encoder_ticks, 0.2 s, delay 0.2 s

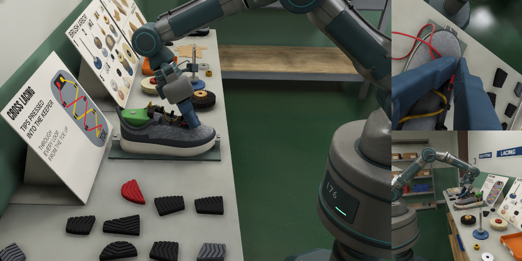R joints 25 44 74 8 90 -22, 540 -194 947, -37 33 -87, 14 94 30, 3. Torso joints 118. Base. Camera 849 650 1502, -29 -79 -54, -94 34 2
2328,2551,2892,2142,3076,1797,3,118,0,0,2048

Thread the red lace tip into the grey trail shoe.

2300,2626,2776,2083,3211,1857,3,118,0,0,2048
